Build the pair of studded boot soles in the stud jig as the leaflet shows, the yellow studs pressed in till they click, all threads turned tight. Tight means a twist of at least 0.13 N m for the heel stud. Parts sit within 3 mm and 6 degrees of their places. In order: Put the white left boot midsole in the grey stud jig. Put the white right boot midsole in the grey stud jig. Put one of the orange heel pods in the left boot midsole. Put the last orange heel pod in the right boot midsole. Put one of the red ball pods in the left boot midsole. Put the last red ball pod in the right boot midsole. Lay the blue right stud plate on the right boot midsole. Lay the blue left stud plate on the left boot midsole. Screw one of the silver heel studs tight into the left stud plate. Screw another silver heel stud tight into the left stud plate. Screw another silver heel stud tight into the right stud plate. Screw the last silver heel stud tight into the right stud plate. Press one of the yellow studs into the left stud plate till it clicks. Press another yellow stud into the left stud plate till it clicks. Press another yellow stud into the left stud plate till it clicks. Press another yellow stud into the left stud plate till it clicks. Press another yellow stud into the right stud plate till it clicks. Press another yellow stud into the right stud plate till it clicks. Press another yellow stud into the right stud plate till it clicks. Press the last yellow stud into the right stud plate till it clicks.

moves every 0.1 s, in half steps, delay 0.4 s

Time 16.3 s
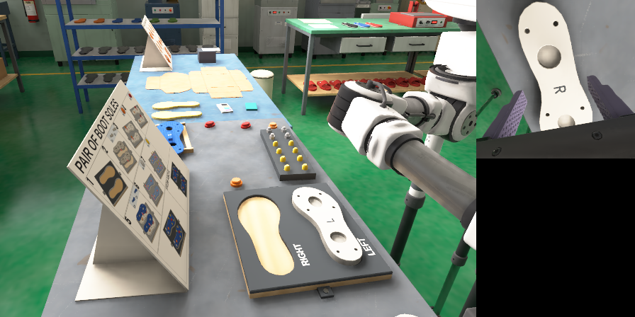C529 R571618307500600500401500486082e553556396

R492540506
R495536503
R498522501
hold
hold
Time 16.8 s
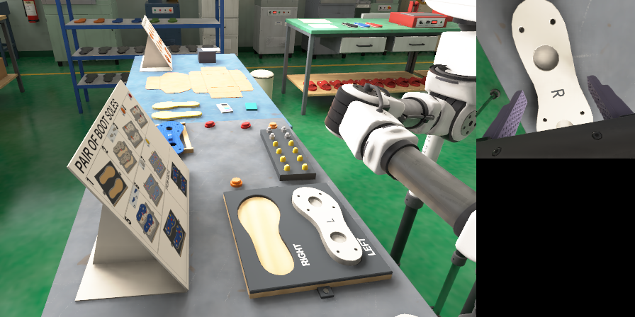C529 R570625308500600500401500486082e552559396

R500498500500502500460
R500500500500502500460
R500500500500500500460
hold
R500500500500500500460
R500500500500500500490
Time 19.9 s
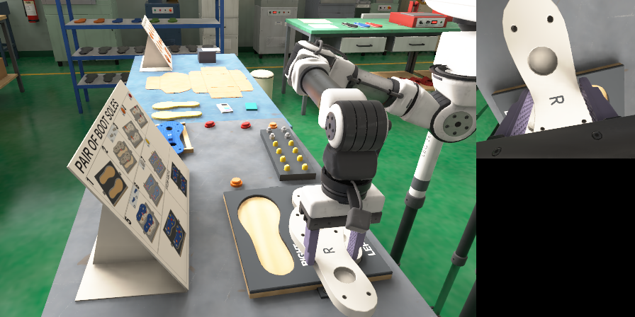C529 R535606361500600499401500483062e540549454

R447538583
R466550554
R484550523
R496534506
hold
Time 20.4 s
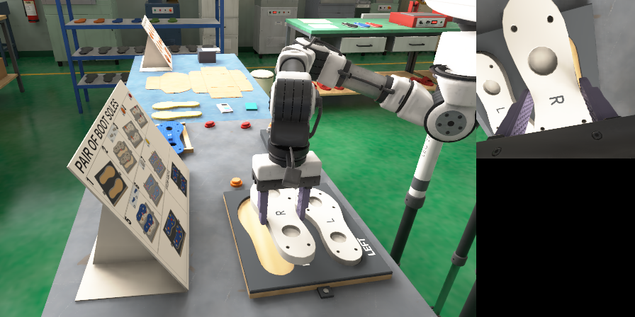C529 R519609386500600500402500482062e543553474

hold
hold
R499514498500498500500
R499530498
R500534500
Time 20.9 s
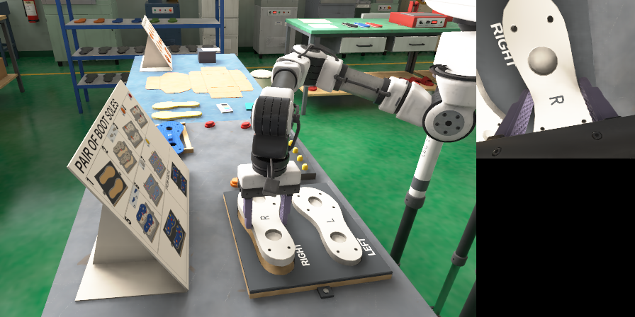C529 R516617391500600500402500482062e543557477

R500526500
R500514500
hold
hold
R497508499502500499514
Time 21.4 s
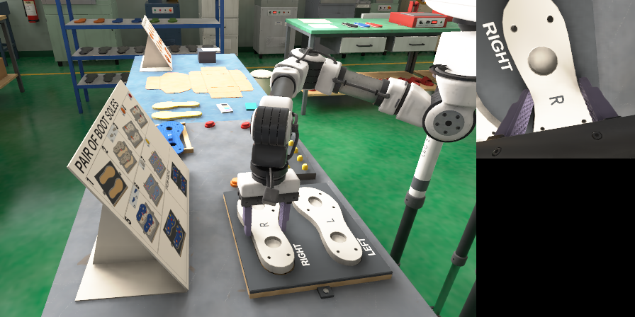C529 R516622391500600500402500482062e542559477

hold
hold
R497506499
hold
hold
hold
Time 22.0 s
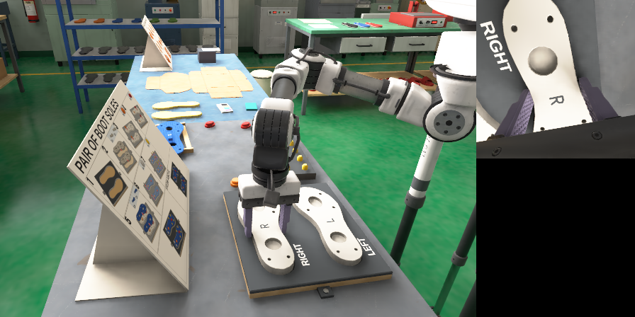C529 R516623391500600500402500482068e542559477

hold
R500476500
R503450505
R504428527
R507428556500500500495
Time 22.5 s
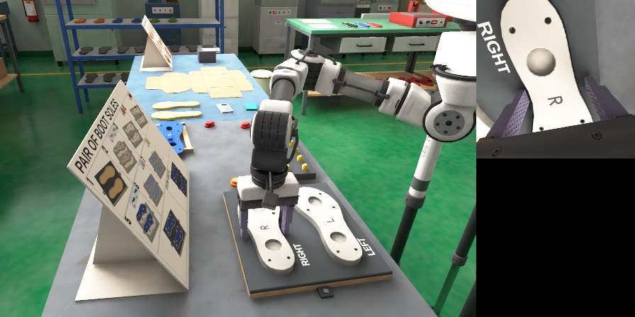C529 R515623391500600500402500482076e542559477

R509452589
R514482608500500500492
R515498619
R515500619e563518594
R515500619e569516589
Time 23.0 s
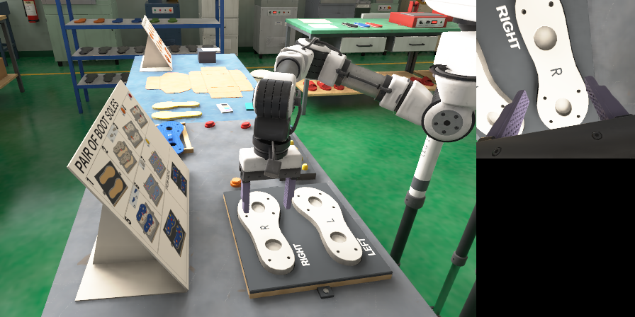C529 R517609404500600500402500482069e548553486

R515502619501500497495
R514500622
R516500621500500500497
R515500619500500500500
R515502619502500499497
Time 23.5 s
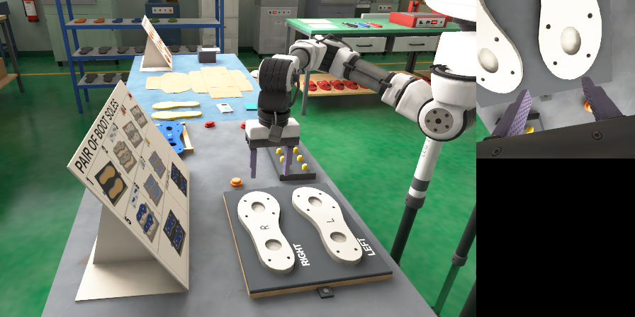C529 R520609432500600500402500482063e565555510

R515500619
R515500619500500500497
R516500621
R516500621502500499497
R515500619
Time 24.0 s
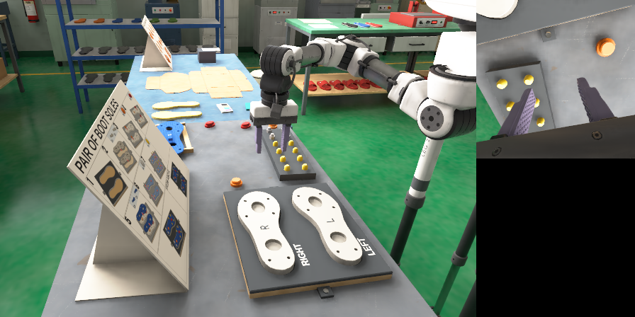C529 R524609462500600500402500481057e587559526

R515500619502500499497
R515500619
R515500619500500500497
R515500619
R515502619500500500497e547480502
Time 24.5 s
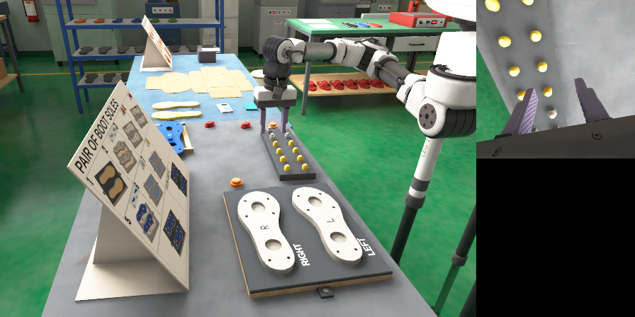C529 R528608493500600500402500481048e607563533

R515500619e539474499
R515502619
R515520610
R512540594
R507552561
